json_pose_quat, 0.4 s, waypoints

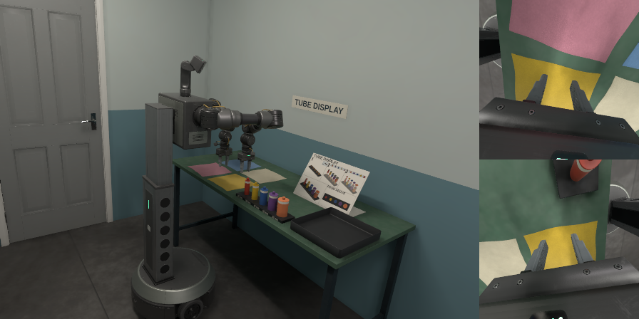R 423 -144 933, -1 0 -100, -100 -4 1, 46. L 422 112 894, -1 0 -100, 100 2 -1, 45. Base. Camera -842 -1748 1636, 58 76 -30, 81 -58 7
{"right": {"position": [0.423, -0.144, 0.933], "rotation": [0.004, 0.722, -0.692, -0.001], "gripper": 0.046}, "left": {"position": [0.422, 0.112, 0.894], "rotation": [0.001, -0.698, -0.716, 0.003], "gripper": 0.045}, "base": [0.000, 0.000, 0.000]}

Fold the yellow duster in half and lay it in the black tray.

{"right": {"position": [0.425, -0.114, 0.870], "rotation": [0.000, 0.717, -0.697, -0.002]}, "left": {"position": [0.421, 0.095, 0.854], "rotation": [0.000, -0.698, -0.716, 0.003]}}
